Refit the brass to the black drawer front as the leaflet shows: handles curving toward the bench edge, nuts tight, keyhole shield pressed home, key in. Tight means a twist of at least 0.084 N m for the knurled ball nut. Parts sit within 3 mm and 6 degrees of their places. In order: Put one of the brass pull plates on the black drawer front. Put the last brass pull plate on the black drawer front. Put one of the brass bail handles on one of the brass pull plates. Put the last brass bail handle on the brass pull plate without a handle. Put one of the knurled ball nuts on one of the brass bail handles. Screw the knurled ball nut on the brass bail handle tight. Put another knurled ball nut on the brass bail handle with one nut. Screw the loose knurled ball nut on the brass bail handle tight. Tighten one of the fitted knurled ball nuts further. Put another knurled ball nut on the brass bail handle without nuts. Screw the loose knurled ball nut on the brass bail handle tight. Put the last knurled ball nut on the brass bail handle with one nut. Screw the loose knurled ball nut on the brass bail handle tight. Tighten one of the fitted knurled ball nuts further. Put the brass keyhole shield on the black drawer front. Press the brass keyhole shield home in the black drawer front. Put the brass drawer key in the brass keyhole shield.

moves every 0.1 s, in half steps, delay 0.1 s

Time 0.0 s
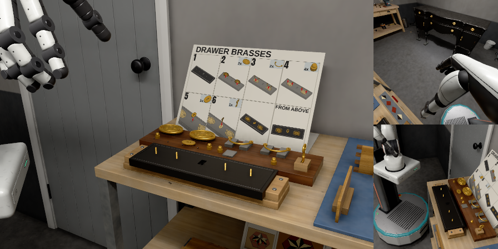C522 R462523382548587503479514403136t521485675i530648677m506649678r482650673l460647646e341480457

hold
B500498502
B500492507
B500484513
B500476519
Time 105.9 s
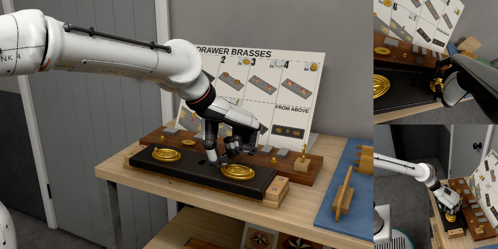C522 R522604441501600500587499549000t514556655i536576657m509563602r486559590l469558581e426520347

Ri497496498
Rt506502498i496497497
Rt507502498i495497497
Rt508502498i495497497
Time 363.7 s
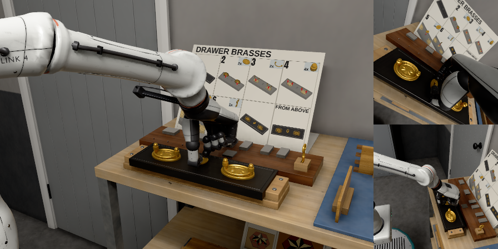C522 R509607452501600500549499587008t524545654i525589657m509561605r486557594l470556585e427520349

hold
Ri500500499
R501506499
R501508499t500499501
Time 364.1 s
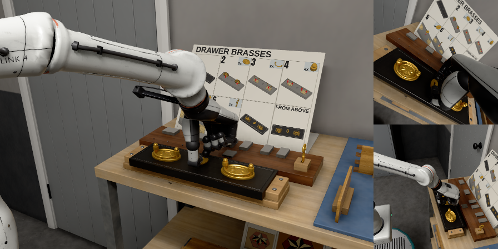C522 R509607452501600500549499587009t524545654i525589656m509561605r486557594l470556585e427520349

R499510499
R499508499i499500501
R499510499500500503500
hold
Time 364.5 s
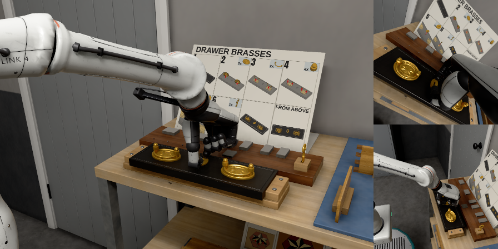C522 R509608452501600501548499587009t524545654i525588655m509561605r486557594l470556585e428520349

R499512499
Ri499501502
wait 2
R497494497t500495501i499507503
R497476497t500493502i498509503
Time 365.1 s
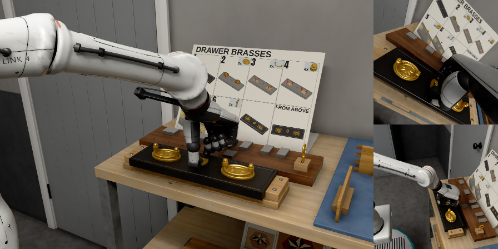C522 R509608452500600500549500587011t524543655i525589657m509561605r486557594l470556585e428520349

R500462500t500495500i498509501
R500460500i500502499
R499476499t500500499i501498498
R499492499
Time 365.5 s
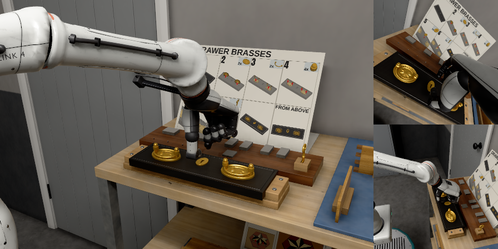C522 R509601452500600500549500587019t524538655i524596657m509561605r486557594l470556585e426520348

R500498500
hold
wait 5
R500500500t500499502i499502503
Rt500492510i497512514
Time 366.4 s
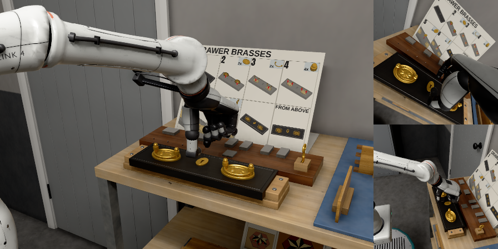C522 R509601452500600500549500587019t524538655i524595657m509561605r486557594l470556585e427520348

Rt500476521i496532521
Rt501459519i498543515
Rt500460509i501535504
Rt497473499i502514499
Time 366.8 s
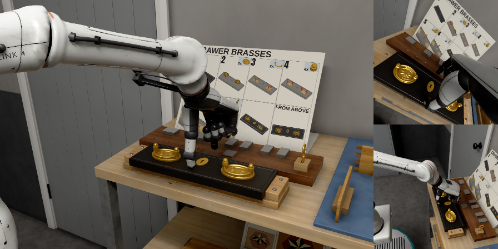C522 R509601452500600500549500587084t525497678i521643678m509562605r486557594l470556585e427520348

Ri501506498
hold
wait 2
Rt500499500
R501498499500502500500t500507501i500497500
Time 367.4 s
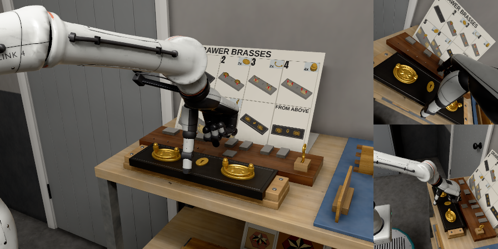C522 R509601452500600500549500587097t522485675i522645678m509562605r486557594l470556585e427520348

R509494498500508500500t500511501i500491500
R517488498500516500500t500514501i500491500
R527482497500524500500i500492499
R536478494499530499500i499491499
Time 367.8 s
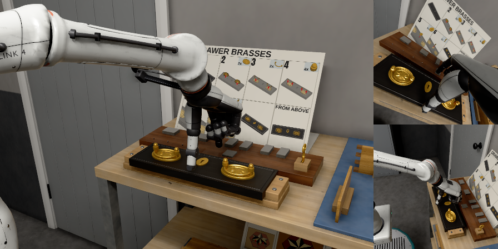C522 R512599452499600500558500581075t522500678i522632678m509562605r486557594l470556585e427520348

R541474495500534497500t499504499i499489500
R543474496500536497500t500509500i500488500
R544476495499536499500t500511500i500488500
R545480496499534499500t500510500i500489500
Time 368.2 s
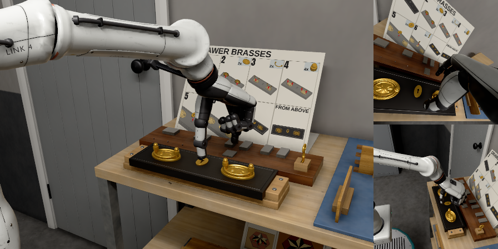C522 R522594451499600501578500563059t522508677i521617678m509562605r486557594l470556585e429520351

R544484495499534499500t500510500i500488500
R540488496499536499500t500510500i500488500
R538492497499536499500t500510500i500488500
R538494497497536497500t500510500i500487500
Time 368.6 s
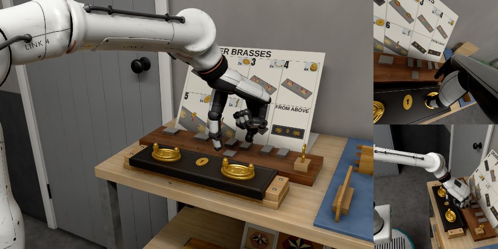C522 R531591450499600501592500540039t522521677i521602678m509561605r486557594l470556585e434520356

R538494495497534497500t500510500i500488500
R540496496499536499500t500511500i500494500
R540498496499536499500t500512500i500497500
R540500496499536499500t500512500
